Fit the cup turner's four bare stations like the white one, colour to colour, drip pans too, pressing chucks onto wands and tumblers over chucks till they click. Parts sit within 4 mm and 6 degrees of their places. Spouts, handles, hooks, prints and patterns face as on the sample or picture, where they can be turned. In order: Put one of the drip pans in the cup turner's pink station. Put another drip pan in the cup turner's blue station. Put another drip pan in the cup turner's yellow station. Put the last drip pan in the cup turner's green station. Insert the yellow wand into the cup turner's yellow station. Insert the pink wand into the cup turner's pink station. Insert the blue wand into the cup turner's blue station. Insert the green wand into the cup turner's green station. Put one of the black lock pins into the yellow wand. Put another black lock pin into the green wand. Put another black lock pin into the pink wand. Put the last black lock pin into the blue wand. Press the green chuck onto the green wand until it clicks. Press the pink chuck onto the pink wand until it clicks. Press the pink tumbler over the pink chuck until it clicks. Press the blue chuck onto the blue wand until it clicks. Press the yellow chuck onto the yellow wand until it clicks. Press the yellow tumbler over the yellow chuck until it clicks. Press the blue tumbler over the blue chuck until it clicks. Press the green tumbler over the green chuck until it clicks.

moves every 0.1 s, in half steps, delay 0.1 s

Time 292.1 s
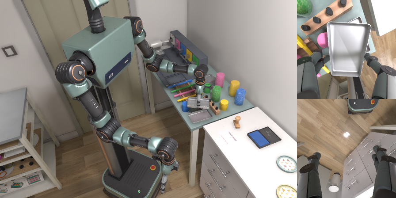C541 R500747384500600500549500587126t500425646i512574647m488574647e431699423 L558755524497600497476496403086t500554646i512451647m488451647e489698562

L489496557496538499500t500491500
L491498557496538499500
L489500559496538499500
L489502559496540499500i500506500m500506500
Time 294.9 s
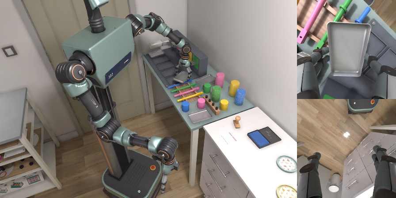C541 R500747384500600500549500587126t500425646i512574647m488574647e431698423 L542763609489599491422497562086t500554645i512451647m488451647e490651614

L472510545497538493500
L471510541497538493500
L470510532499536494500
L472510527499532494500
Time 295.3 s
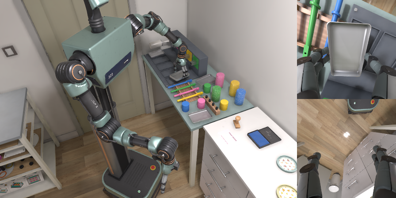C541 R500747384500600500549500587126t500425646i512574647m488574647e431698423 L537766618491599492442502581086t500554645i512451647m488451647e488649616

L475508519499526494500
L478506516499520496500
L486502507500512498500
hold
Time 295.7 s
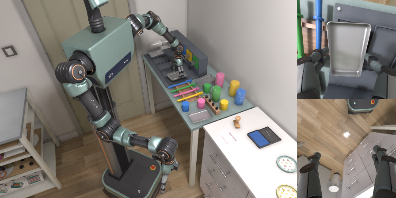C541 R500747384500600500549500587126t500425646i512574647m488574647e431698423 L532768622493599492457504590086t500554645i512451647m488451647e486649616

hold
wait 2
L497496497
hold
hold
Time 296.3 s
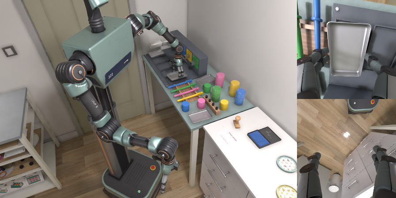C541 R500747384500600500549500587126t500425646i512574647m488574647e431698423 L532768622493599493458504591086t500554645i512451647m488451647e486648617

hold
B501504504
B503515517
L498498500498500500500 B506530534
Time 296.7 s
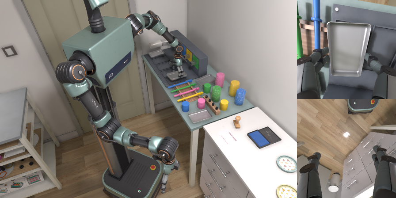C541 R501747385500600500549500587126t500425646i512574647m488574647e432698423 L531768623493600493457503590086t500554645i512451647m488451647e486648617

L503504507 B508545550
B510554559
B510556563
B509553560
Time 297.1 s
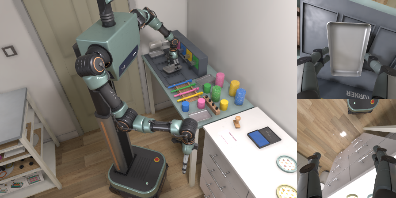C541 R530747414500600500535500594126t500425646i512574647m488574647e452698439 L524768654494599491444504583086t500554645i512451647m488451647e481649638

B507544550
B505532536
B503515518
hold
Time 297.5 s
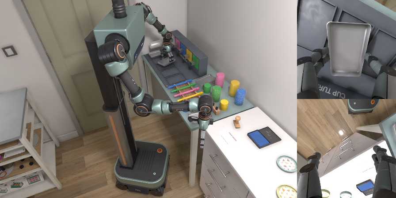C541 R550746444499600499522501597126t500425646i512574647m488574647e472699459 L514769682496599490434505575086t500554645i512451647m488451647e472648661

hold
hold
hold
L498502508500500500500
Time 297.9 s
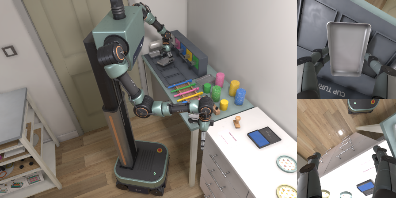C541 R550747441500600500522500597126t500425646i512574647m488574647e473698460 L513767679496599491434504575086t500554645i512451647m488451647e471648662

hold
hold
hold
L497494493
